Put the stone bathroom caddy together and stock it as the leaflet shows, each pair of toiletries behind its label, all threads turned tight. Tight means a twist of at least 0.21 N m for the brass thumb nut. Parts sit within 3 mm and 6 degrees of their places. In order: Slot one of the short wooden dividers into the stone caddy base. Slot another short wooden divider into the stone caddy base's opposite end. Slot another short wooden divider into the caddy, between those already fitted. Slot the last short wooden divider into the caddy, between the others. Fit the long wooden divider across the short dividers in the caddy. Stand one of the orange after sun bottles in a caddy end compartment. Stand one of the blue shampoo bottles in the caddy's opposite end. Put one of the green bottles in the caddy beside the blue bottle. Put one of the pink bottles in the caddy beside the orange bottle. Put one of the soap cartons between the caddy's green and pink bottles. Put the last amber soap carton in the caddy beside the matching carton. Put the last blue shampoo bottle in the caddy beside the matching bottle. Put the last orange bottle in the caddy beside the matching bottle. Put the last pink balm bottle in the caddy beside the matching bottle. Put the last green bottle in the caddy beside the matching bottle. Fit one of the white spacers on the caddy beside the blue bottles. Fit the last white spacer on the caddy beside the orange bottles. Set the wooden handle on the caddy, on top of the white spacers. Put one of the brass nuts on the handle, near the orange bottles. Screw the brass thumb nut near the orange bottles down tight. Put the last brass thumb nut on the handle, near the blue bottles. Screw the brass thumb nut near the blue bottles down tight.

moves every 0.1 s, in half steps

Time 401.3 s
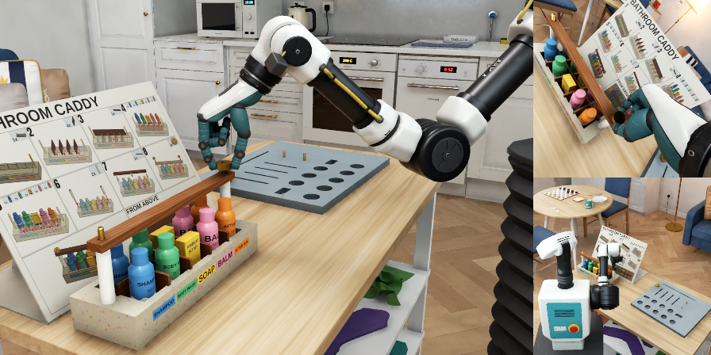C518 R483566471500600498400500497011t516528625i516564626m507545569r490542561l479541556e575562471

R505500496t502496500i499505500
Rt499496499
Rt493498499i506502499
R502502496t486502500i513498500
Rt484506500i516494500
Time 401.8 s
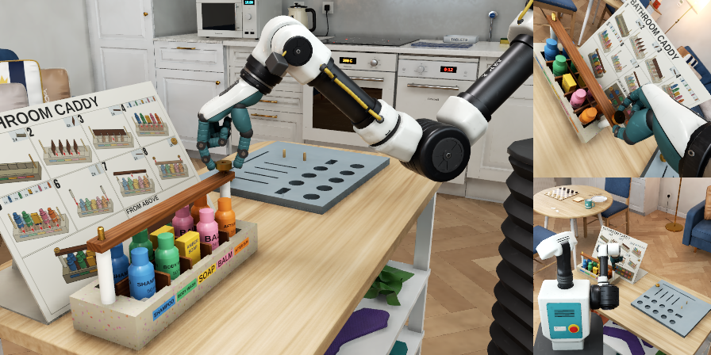C518 R483566471500600498400500497017t511524624i521568626m507545569r490542561l479541556e575562471

Rt488508500i511492500
Rt497510500i502490499
Rt506512499i495488497
Rt510513498i493487496
Rt511508499i494490497
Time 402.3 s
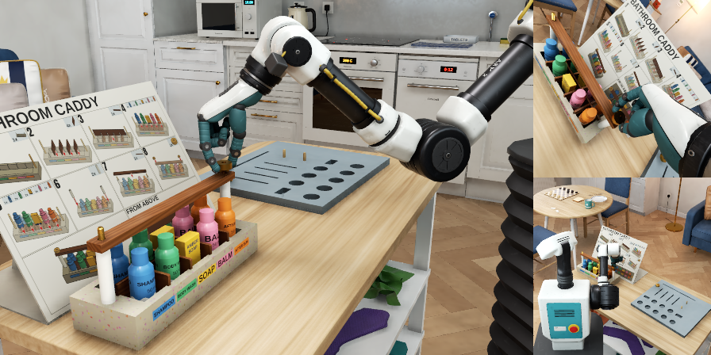C518 R483566471500600498400500497002t502534624i530559626m507545569r490542561l479541556e575562471

Rt511507499i494490497
Rt511507499i493491496
Rt512508498i493490496
Rt512508497i492490495
Rt513510497i492489496
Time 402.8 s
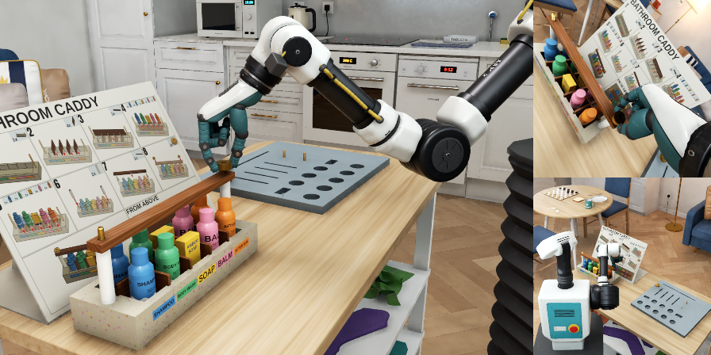C518 R483566471500600498400500497008t506531624i525562626m507545569r490542561l479541556e575562471

Rt513511497
Rt511513496i495487496
Rt510514496
Rt505500499i498500499
Rt503496500i500503500
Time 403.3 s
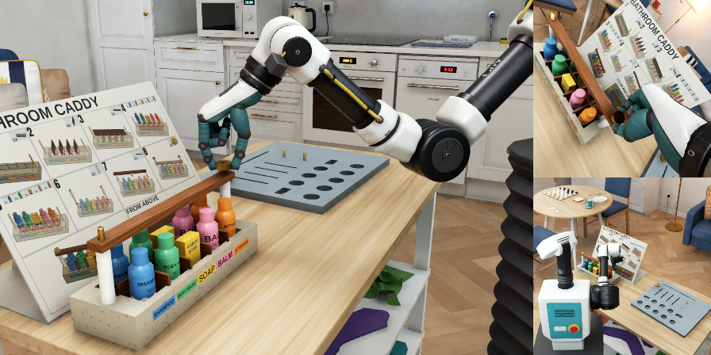C518 R483566471500600498400500497012t517527625i515565626m507545569r490542561l479541556e575562471

Ri500504500
Rt496497500i503502500
Rt488501500i510499500
Rt484505500i515495500
Rt485508500i514493500
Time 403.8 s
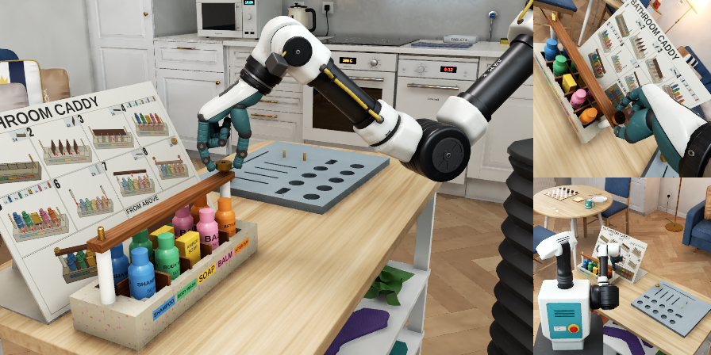C518 R483566471500600498400500497015t507525625i525567626m507545569r490542561l479541556e575562471

Rt494509499i506492499
Rt503511499i498489498
Rt510513498i493487496
Rt511508500
Ri494490497
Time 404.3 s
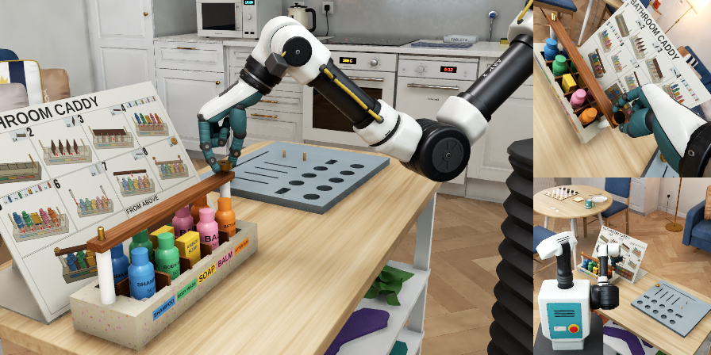C518 R483566471500600498400500497002t502534624i530559626m507545569r490542561l479541556e575562471

Rt511507499i493491497
Rt511508498i492491496
Rt512508497i492490496
Rt512510496i493489495
Rt511511496i494488495
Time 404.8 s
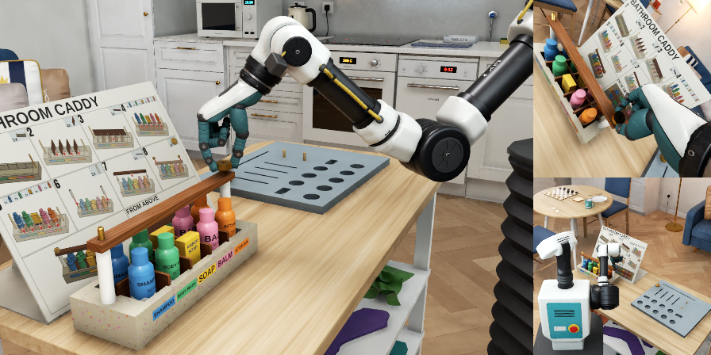C518 R483566471500600498400500497009t509529625i522563626m507545569r490542561l479541556e575562471

Rt510513496i495488496
Rt509513496
Rt504500500i498500500
Rt502497500i499502500
Rt501495500i499504500
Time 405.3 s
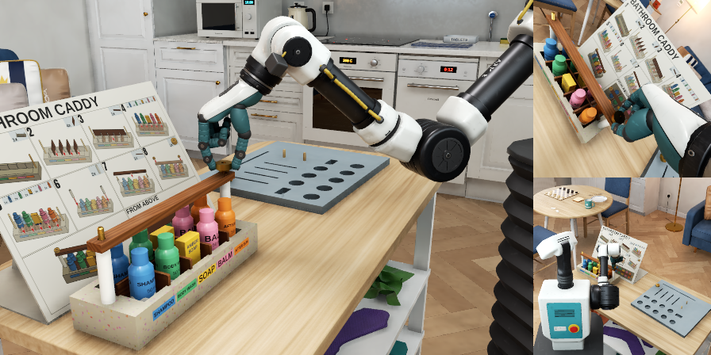C518 R483566471500600498400500497013t517527625i515566626m507545569r490542561l479541556e575562471

Rt498496500i501503500
Rt491499500i507501500
Rt485503500i513497500
Rt484507500i515493500
Rt490508499i509492499
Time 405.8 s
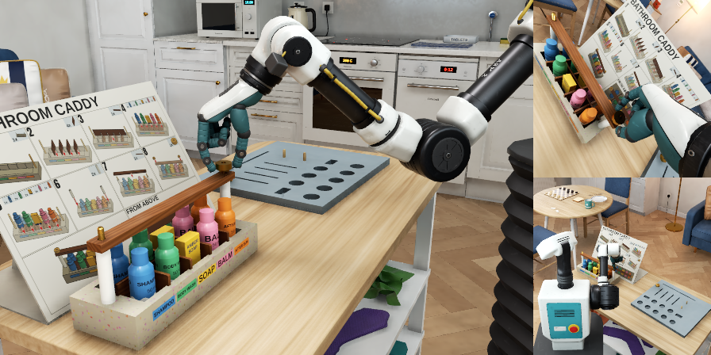C518 R483566471500600498400500497014t504526625i528565626m507545569r490542561l479541556e575562471

Rt499510499i501490498
Rt508512499i495488497
Rt510513499i493488497
Rt511507499i494491497
Ri494491497
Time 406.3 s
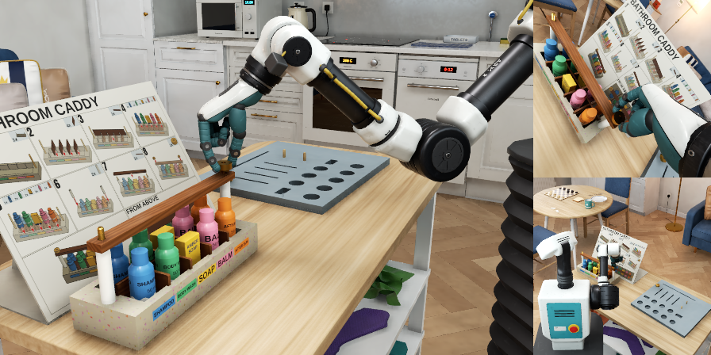C518 R483566471500600498400500497002t503534624i529559626m507545569r490542561l479541556e575562471

Rt511507498i494491496
Rt511508498i493491496
Rt512509497i493490496
Rt513510497i493490496
Rt512511496i494488496
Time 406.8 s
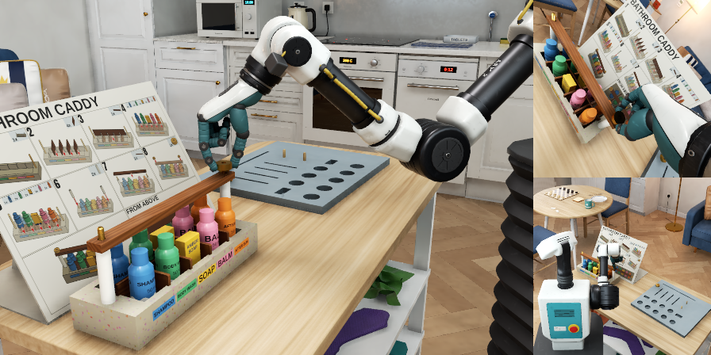C518 R483566471500600498400500497009t509529625i522563626m507545569r490542561l479541556e575562471

Rt511513496
Ri498487496
Rt503499500i497501500
Rt502496500i498504500
Rt500496500i499504500
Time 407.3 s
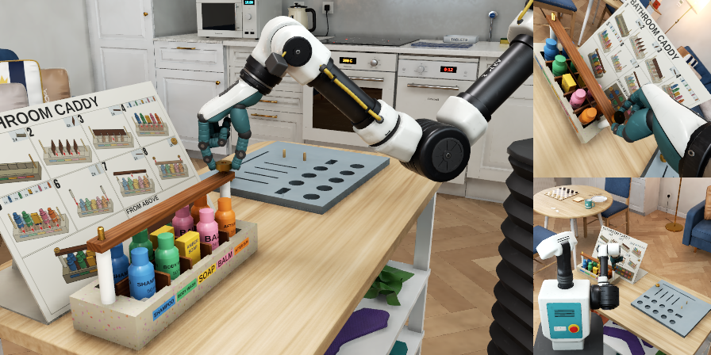C518 R483566471500600498400500497014t517526625i515566626m507545569r490542561l479541556e575562471

Rt494497499i505502499
Rt487501500i512499500
Rt484506500i516495500
Rt487508500i512493500
Rt496509500i504491499
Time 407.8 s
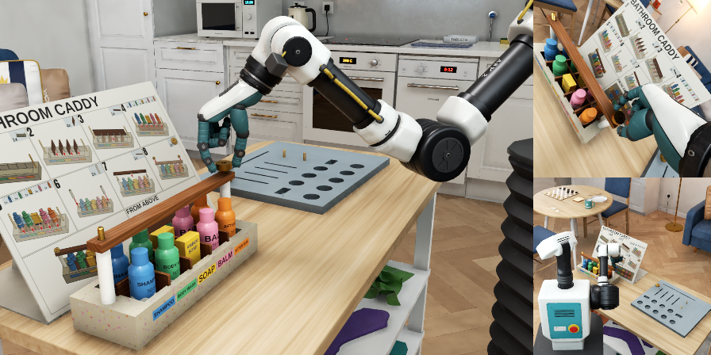C518 R483566471500600498400500497011t501528625i531564626m507545569r490542561l479541556e575562471

Rt504511499i496489498
Rt510513498i493487496
Rt511508499i494490497
Ri494490497
Rt511507499
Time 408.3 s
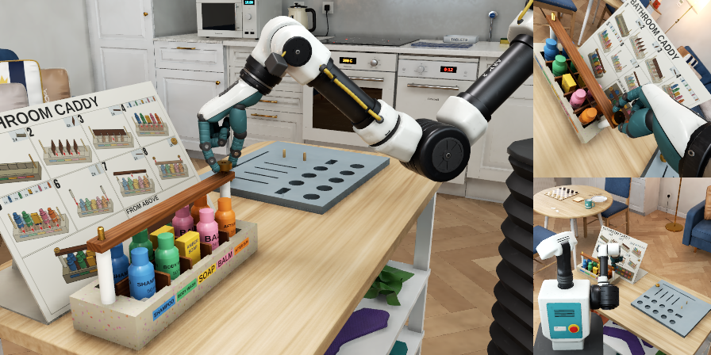C518 R483566471500600498400500497004t503533624i529559626m507545569r490542561l479541556e575562471

Rt511508498i493490496
Rt512509497i492490495
Rt513510497i492490495
Rt513511496i493489495
Rt512513496i495487496
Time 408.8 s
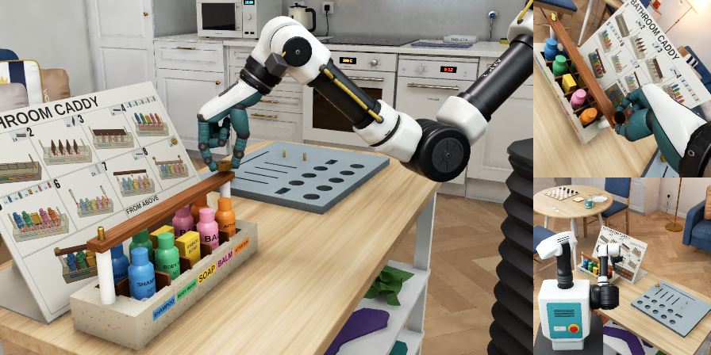C518 R483566471500600498400500497011t511528625i520564626m507545569r490542561l479541556e575562471

hold
Rt504500500i498500500
R504500495t502497500i499503500
Rt501496500i499504500
Rt498497499i503502499
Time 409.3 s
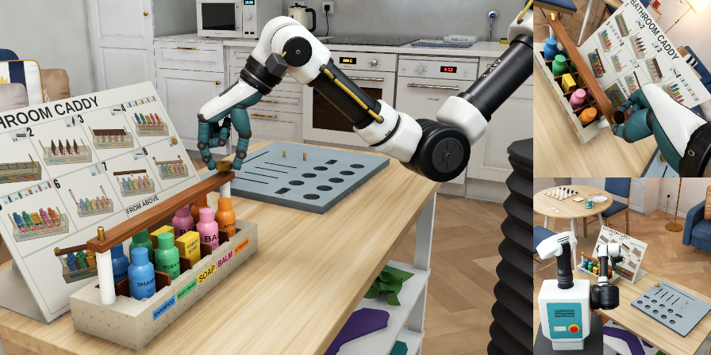C518 R483566471500600498400500497016t517525625i515567626m507545569r490542561l479541556e575562471

Rt490500500i509500500
Rt485504500i515496500
Rt484507500i514493500
Rt492509499i508492499
Rt501511499i499490498
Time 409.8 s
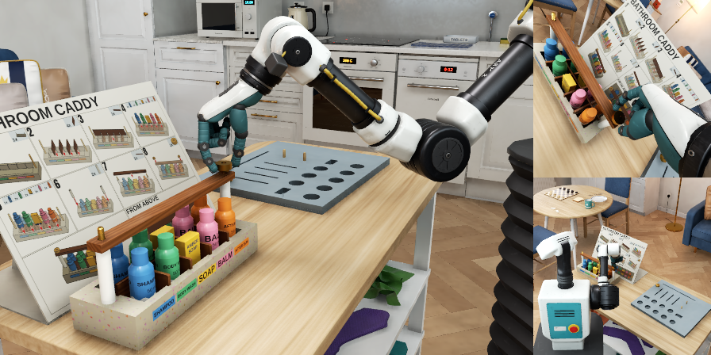C518 R483566471500600498400500497008t500530624i531562626m507545569r490542561l479541556e575562471

Rt509513499i494488497
Rt510512499i493487497
Rt511507499i494490497
Rt511507499i493490497
Rt512507498
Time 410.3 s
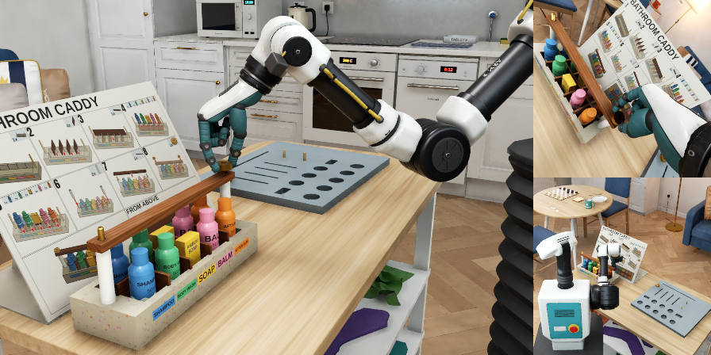C518 R483566471500600498400500497003t503534624i529559626m507545569r490542561l479541556e575562471

Rt511508498i492490496
Rt512510497i493490495
Rt512511496i493489495
Rt511512496i494488496
Rt509513496
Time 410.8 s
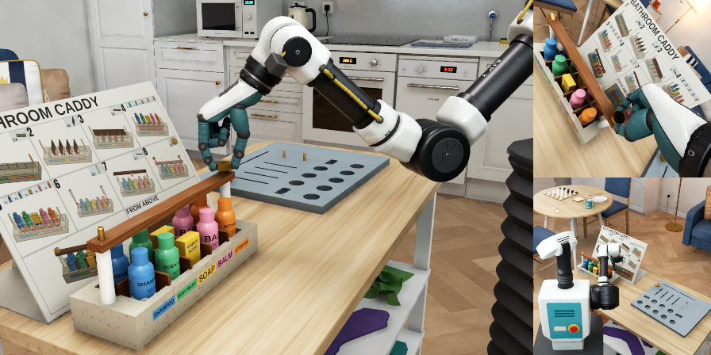C518 R483566471500600498400500497011t513529625i519564626m507545569r490542561l479541556e575562471

Rt507513496
Rt502498500i498502500
Rt501495500i499504500
Rt499495500i500504500
Rt493498500i506502500
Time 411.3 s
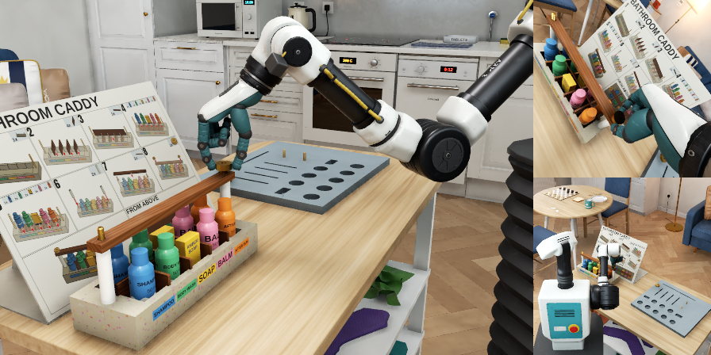C518 R483566471500600498400500497015t518525625i515567626m507545569r490542561l479541556e575562471

Rt486502500i513498500
Rt484507500i516494500
Rt489508499i511492499
Rt498510499i503491498
Rt506512499i495488497
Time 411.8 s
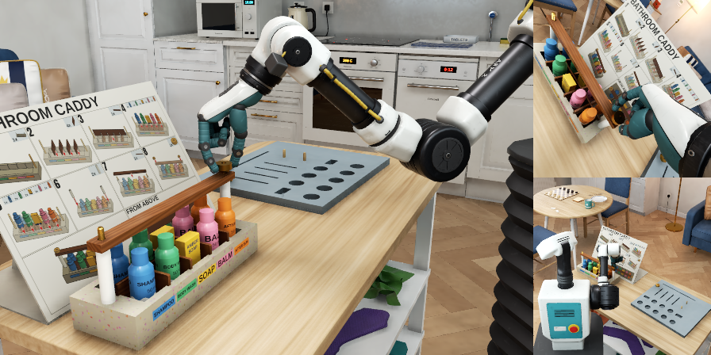C518 R483566471500600498400500497006t501532624i532560625m507545569r490542561l479541556e575562471

Rt509512499i492487497
Rt510507500i493490498
Rt510507499i494491497
Rt511507498i494491496
Rt512508498i494491496
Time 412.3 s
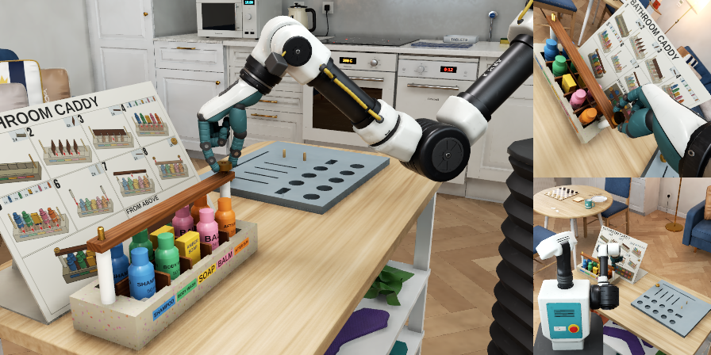C518 R483566471500600498400500497005t504532625i527560626m507545569r490542561l479541556e575562471

Rt512509497i493490495
R505502496t512510497i493490496
Rt512511496i494489496
Ri495487496
Rt508513496
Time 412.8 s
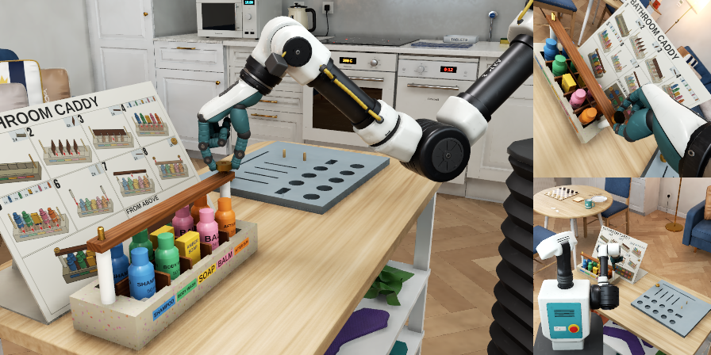C518 R483566471500600498400500497011t513528625i519564626m507545569r490542561l479541556e575562471

Rt503499500i497501500
Rt502496500i499504500
Rt501496500
Rt496497500i504502500
Rt488500500i510499500
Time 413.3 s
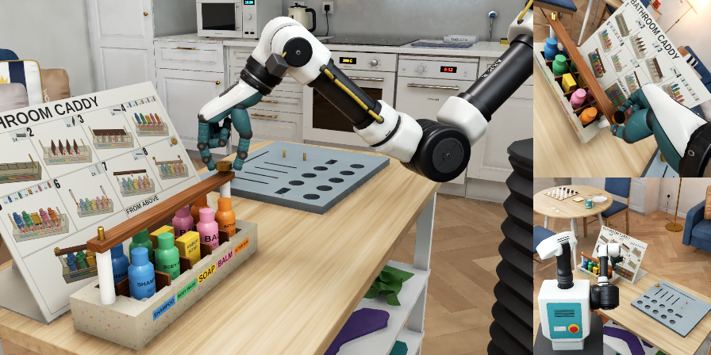C518 R483566471500600498400500497017t517524625i516568626m507545569r490542561l479541556e576562471

Rt484505500i515495500
Rt485508499i513493499
Rt494509499i506492499
Rt503511499i498490498
Rt509512499i493487497
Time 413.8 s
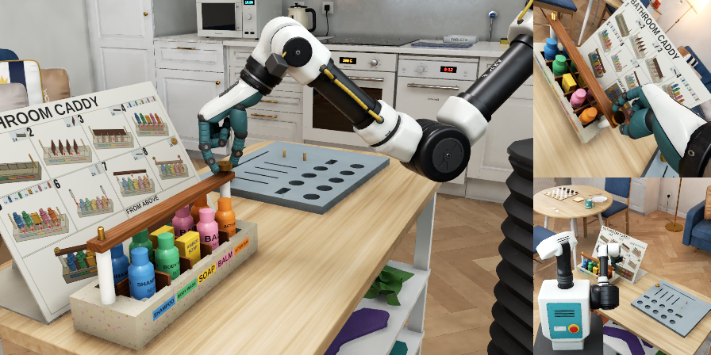C518 R483566471500600498400500497004t501533624i531560625m507545569r490542561l479541556e575562471

Rt511508500i493489497
hold
Rt511508499i494490496
Rt511508498i493490496
Rt512508497
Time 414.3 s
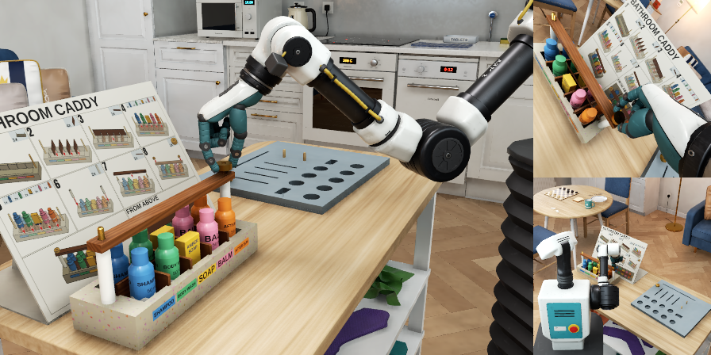C518 R483566471500600498400500497005t504532625i527561626m507545569r490542561l479541556e575562471

Rt513509497i493489496
Rt513511496i494488495
Rt512512496i494488495
Rt510513496
Rt505500500i496499500
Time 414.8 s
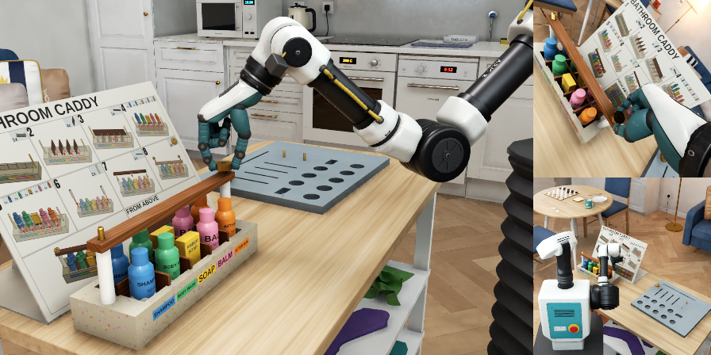C518 R483566471500600498400500497012t515528624i517565626m507545569r490542561l479541556e576562472

Rt503498500i498502500
Rt502496500i498504500
Rt499497499i501502499
Rt492499500i508500500
Rt485503500i514496500
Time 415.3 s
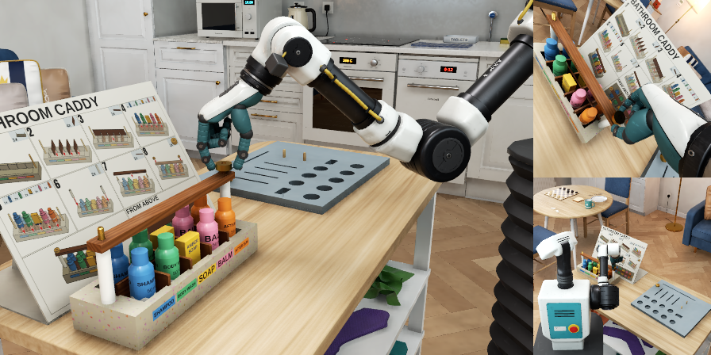C518 R483566471500600498400500497017t515524624i517568626m507545569r490542561l479541556e576562471

Rt484507500i515493500
Rt490508500i509492500
Rt500510500i501491499
Rt507512499i494488497
Rt510513498i493487496
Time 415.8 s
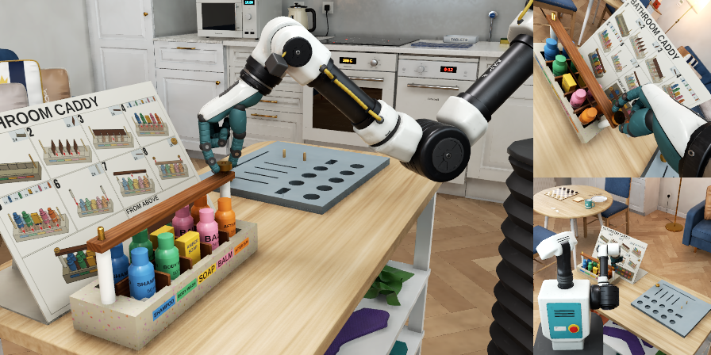C518 R483566471500600498400500497003t501534625i530559626m507545569r490542561l479541556e575562471

Rt511508499i494489496
Ri494490496
Rt512507498i493490496
Rt512508498i492490496
Rt512509497i492489496
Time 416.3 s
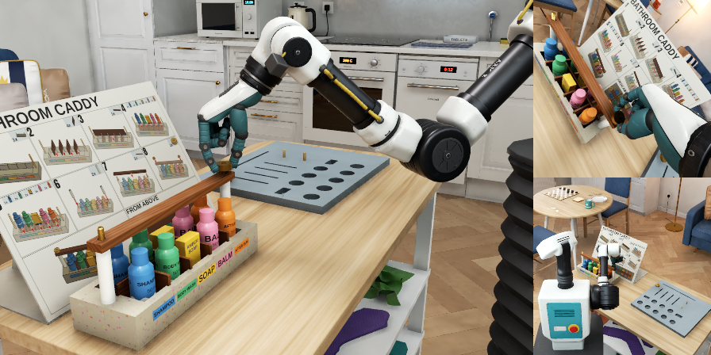C518 R483566471500600498400500497007t506531625i526562626m507545569r490542561l479541556e575562471

Rt512510496i493489495
Rt511512496i494488495
Rt509513496
R504500495t507513496i498486496
Rt502498500i497501500
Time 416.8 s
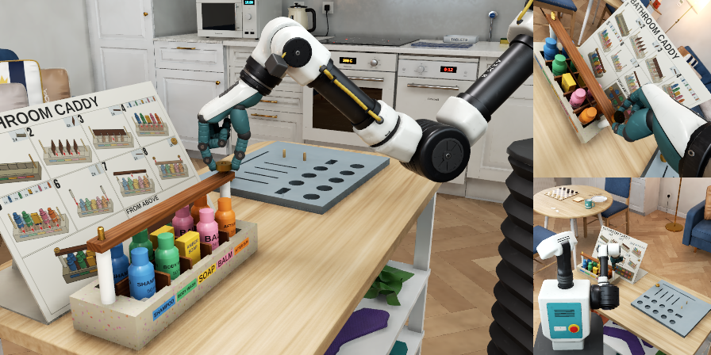C518 R483566471500600498400500497011t517528625i516564626m507545569r490542561l479541556e576562471

Rt501495500i498504500
Rt500495500
Rt494497500i505502500
Rt488501500i512499500
Rt484506500i516495500
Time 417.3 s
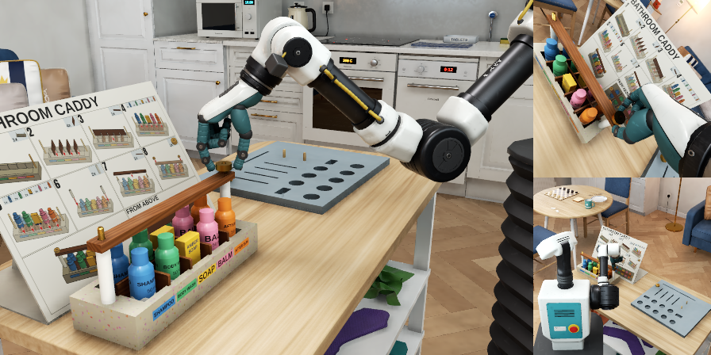C518 R483566471500600498400500497017t512524625i520568626m507545569r490542561l479541556e576562471

Rt487508500i512492500
Rt495510499i504491499
Rt504512499i496489498
Rt510513498i493487496
Rt511507499i494490497
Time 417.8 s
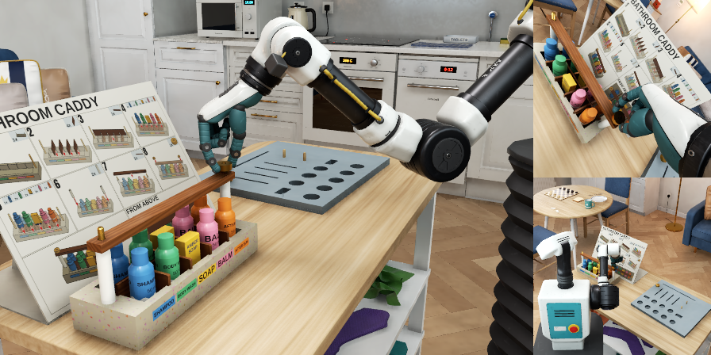C518 R483566471500600498400500497002t502534624i530558625m507545569r490542561l479541556e575562471

Ri494491497
Rt511507499
Rt511507498i493491496
Rt512508498i493491496
Rt513509497i493490496
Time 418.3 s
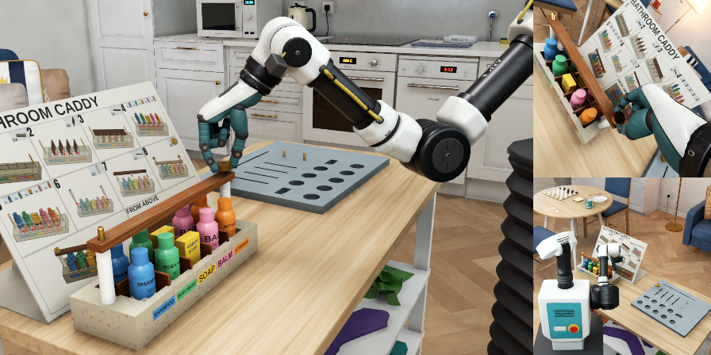C518 R483566471500600498400500497007t507531624i525562626m507545569r490542561l479541556e575562471

Rt512511497i494489496
Rt511512496i495488496
hold
Rt504500500i497501500
Rt502497500i498503500
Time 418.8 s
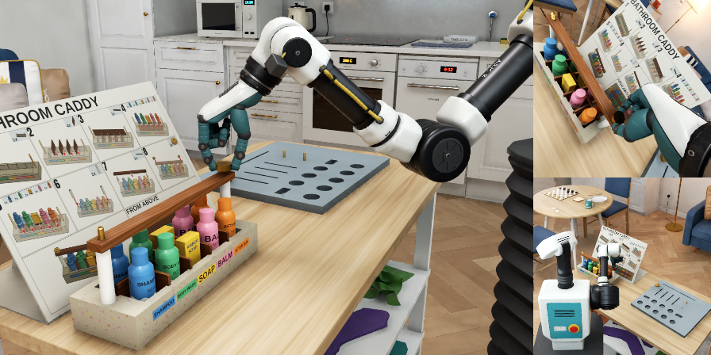C518 R483566471500600498400500497012t516527625i516564626m507545569r490542561l479541556e576562471

Rt502496500i499504500
Rt497497499i502503499
Rt490499500i509500500
Rt484504500i514496500
Rt485507500i515493500
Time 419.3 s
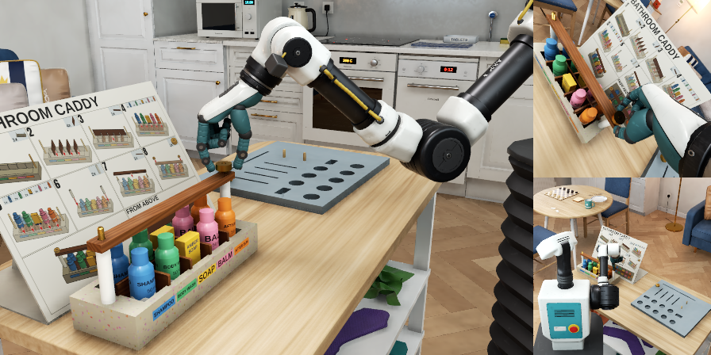C518 R483566471500600498400500497016t508525625i524567626m507545569r490542561l479541556e576562471

Rt492509499i508492499
Rt502511499i500490498
Rt508513499i493488497
Rt509512499i492488497
Rt510507499i493490497
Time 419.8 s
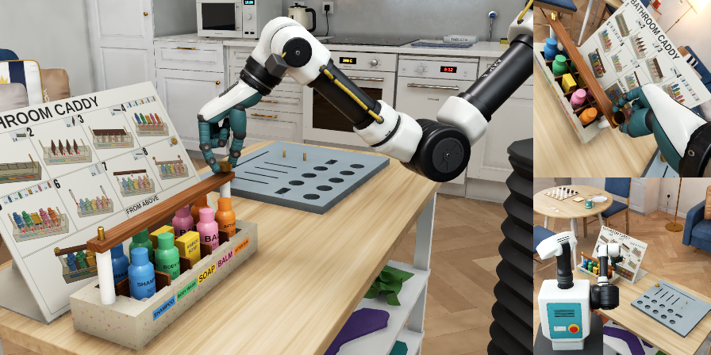C518 R483566471500600498400500497002t502534624i529559626m507545569r490542561l479541556e575562471

Rt511507499i494491497
R503502498t512507498i494491496
Rt512508498i493491496
Rt513509497i493490496
Rt512511497i493489496
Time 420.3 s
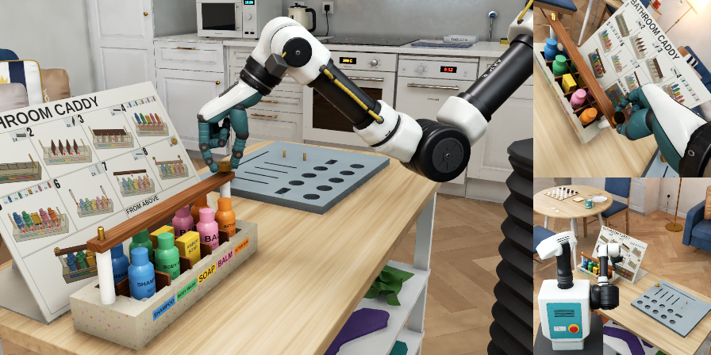C518 R483566471500600498400500497009t508530625i523563626m507545569r490542561l479541556e575562471

Rt512512496i495488496
Ri497487496
Rt508514496
Rt503499500i498502500
Rt502496500i498504500
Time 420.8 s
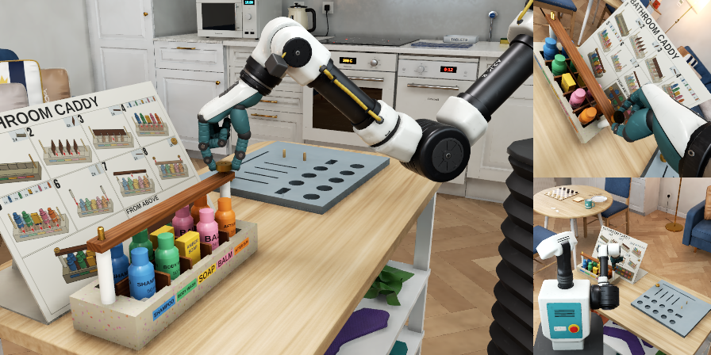C518 R483566471500600498400500497013t517527625i516565626m507545569r490542561l479541556e576562472

Rt500496499i500504499
Rt493498499i506501499
Rt486502500i513498500
Rt483506500i515494500
Rt489508500i511492500
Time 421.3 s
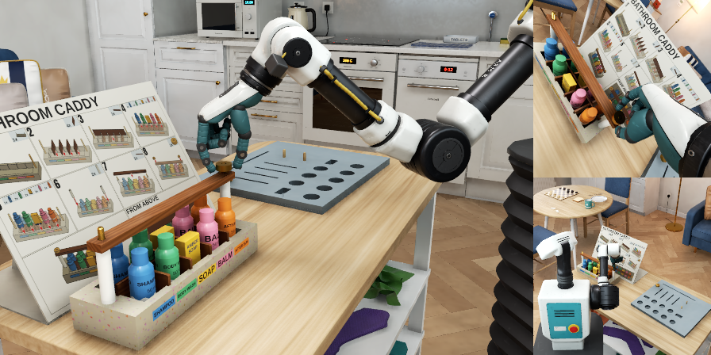C518 R483566471500600498400500497015t505526625i527566626m507545569r490542561l479541556e576562471

Rt498510500i503491499
Rt506512499i495488498
Rt509513498i492487496
Rt511508499i493489497
Ri494490496
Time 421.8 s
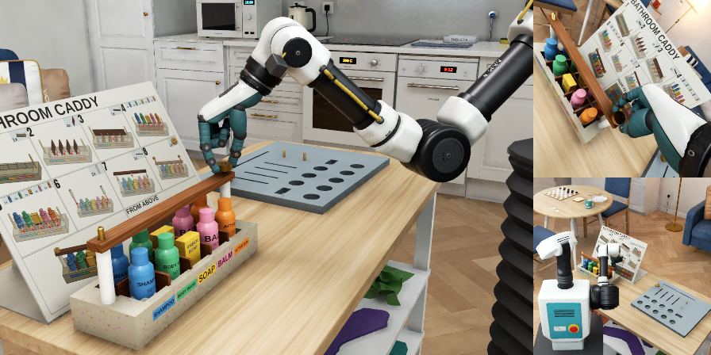C518 R483566471500600498400500497003t502534624i529560626m507545569r490542561l479541556e576562471

Rt512508499i494490496
Rt512509498i493490496
Rt512509497i492490496
Rt511510496i492489495
Rt511512496i494488495
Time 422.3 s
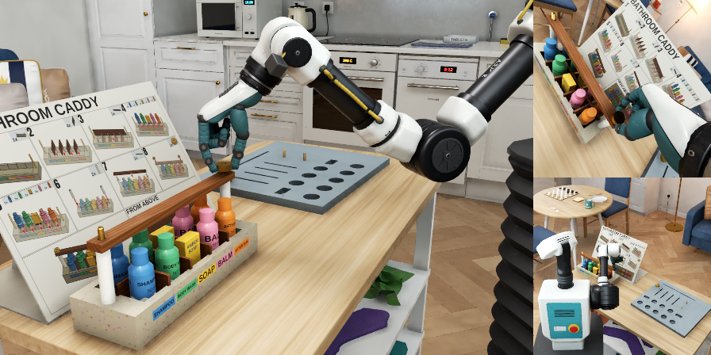C518 R483566471500600498400500497010t511529625i521564626m507545569r490542561l479541556e576562471

Rt509513496i496487496
Rt507514496
Rt503499500i498500500
Rt501496500i498503500
Rt501495500i499504500
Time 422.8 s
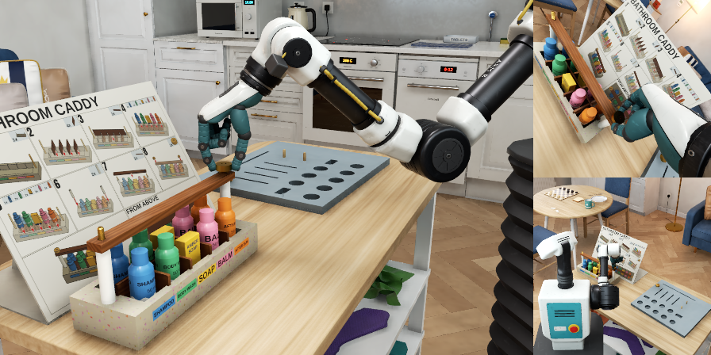C518 R483566471500600498400500497014t517527625i515566626m507545569r490542561l479541556e576562471

Rt496497499i504503499
Rt488500500i510500500
Rt484505500i515495500
Rt485507500i513493500
Rt494509499i506491499
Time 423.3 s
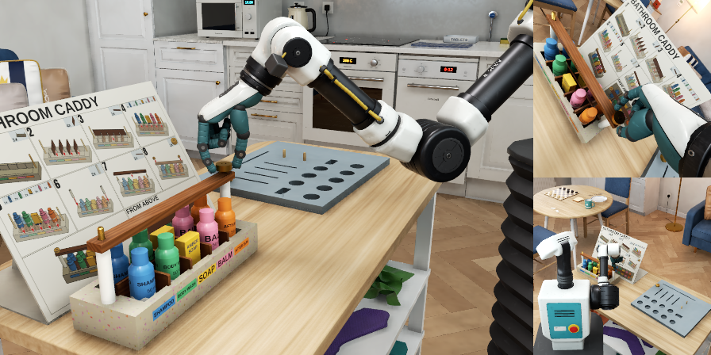C518 R483566471500600498400500497012t502527625i530564626m507545569r490542561l479541556e576562471

Rt503511499i498489498
Rt509513499i493487497
Rt511508499
Ri494491497
Rt511507499i494491497
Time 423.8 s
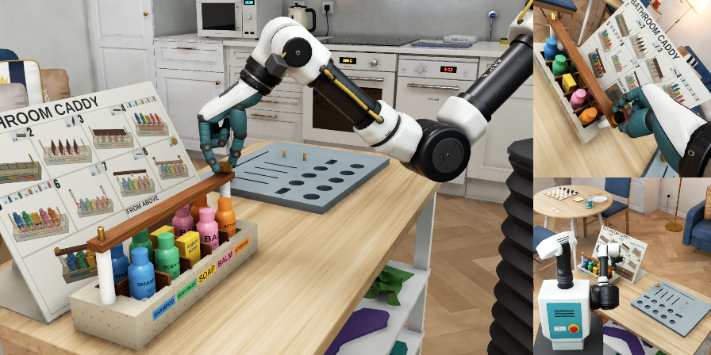C518 R483566471500600498400500497003t504534624i529559626m507545569r490542561l479541556e575562471

Rt511507498i493491496
Rt512508498i493491496
Rt512509497i493490496
Rt511511497i493489496
Rt511512496i494488496
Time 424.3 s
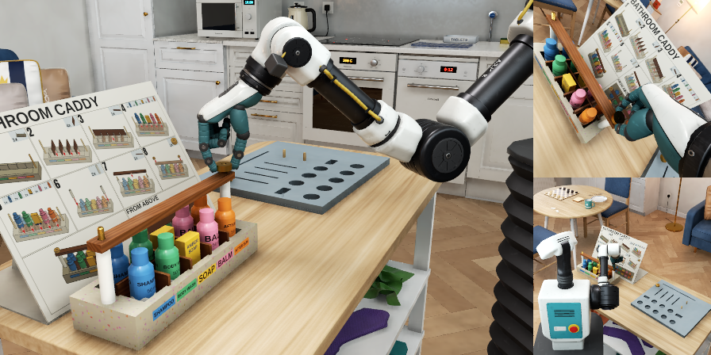C518 R483566471500600498400500497010t511529625i521563626m507545569r490542561l479541556e575562471

hold
Rt504500499i497500499
Rt502497500i499503500
Rt501496500i499504500
Rt498497500i501503500
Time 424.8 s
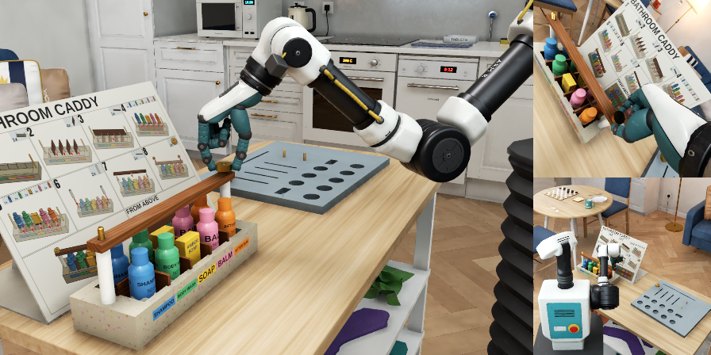C518 R483566471500600498400500497015t517526625i515567626m507545569r490542561l479541556e576562471

Rt492499500i508501500
Rt486503500i514497500
Rt484507500i515493500
Rt490508499i509492499
Rt499510499i501491498
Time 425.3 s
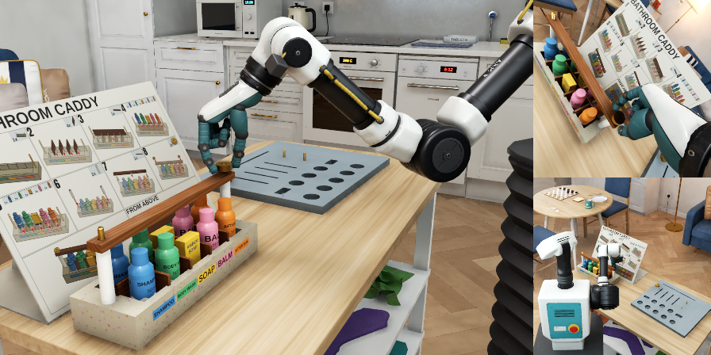C518 R483566471500600498400500497009t500529625i531562626m507545569r490542561l479541556e576562471

Rt507512499i494488497
Rt510512499i493487497
Rt511507499i494490497
Ri494491497
Rt511507498i493491496
